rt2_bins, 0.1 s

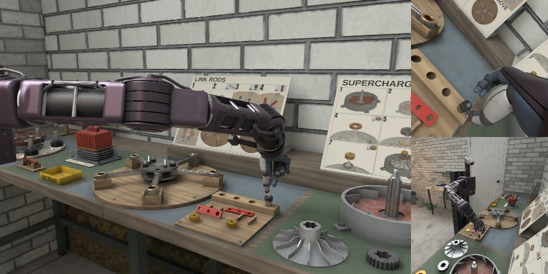R 569 -454 80, 0 0 -100, 94 34 0, 32, tips 13 17 105, 20 62 106, 6 62 105, -8 34 56, -18 32 50. Base. Camera -120 -917 384, 69 69 -22, 70 -71 -1

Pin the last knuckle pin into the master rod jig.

0 128 128 128 128 128 128 152 128 128 128 128 128 128 128 128 128 128 128 128 128 128 128 128 128 128
